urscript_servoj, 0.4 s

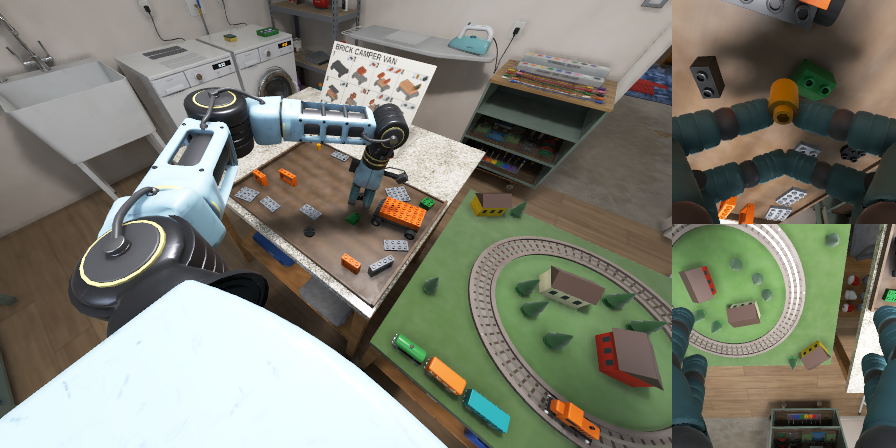R joints 131 6 -119 29 -50 116 111, 546 -165 1301, 0 0 -100, 0 100 0, 112, tips 19 -66 131, 19 66 131, -19 66 131, -19 -66 131. L joints 92 51 -98 97 -93 95 -106, 478 281 953, -10 18 -98, -88 -48 0, 7, tips 19 11 107, 19 -12 108, -19 -4 108, -19 6 108. Torso joints 715. Base. Head 40 53. Camera 111 49 1407, 46 39 -80, 64 -76 0
servoj([2.2937, 0.1072, -2.0764, 0.4991, -0.8746, 2.0173, 1.9364]) # right
rq_move(0) # right
set_thumb([0.019, -0.066, 0.131]) # right
set_index([0.019, 0.066, 0.131]) # right
set_middle([-0.019, 0.066, 0.131]) # right
set_ring([-0.019, -0.066, 0.131]) # right
servoj([1.6068, 0.8976, -1.7156, 1.6849, -1.6251, 1.6519, -1.8531]) # left
rq_move(239) # left
set_thumb([0.019, 0.011, 0.107]) # left
set_index([0.019, -0.012, 0.108]) # left
set_middle([-0.019, -0.004, 0.108]) # left
set_ring([-0.019, 0.006, 0.108]) # left
set_torso([0.715])
set_base([0.000, 0.000, 0.0000])
set_head([0.7005, 0.9187])

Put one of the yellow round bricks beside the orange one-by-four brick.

servoj([2.2945, 0.1081, -2.0761, 0.5005, -0.8739, 2.0173, 1.9374]) # right
servoj([1.5683, 0.8022, -1.7300, 1.6537, -1.6724, 1.5903, -1.9869]) # left
rq_move(255) # left
set_thumb([0.019, -0.001, 0.098]) # left
set_index([0.019, 0.006, 0.092]) # left
set_middle([-0.019, 0.013, 0.091]) # left
set_ring([-0.019, -0.011, 0.091]) # left
set_base([0.000, 0.000, 0.0002])
